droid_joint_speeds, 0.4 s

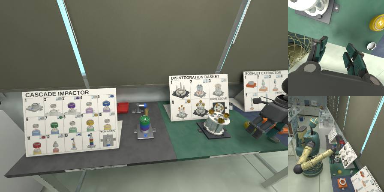R joints 157 85 46 124 -73 -105 26, 504 -472 110, 0 2 -100, 22 -97 -1, 58. Torso joints 398. Base. Camera 140 12 471, 85 12 -51, 14 -99 0

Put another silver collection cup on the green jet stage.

[0.00, 0.12, -0.05, -0.41, -0.24, -0.12, -0.51, 0.48, 0.000, 0.000, 0.000, 0.000]
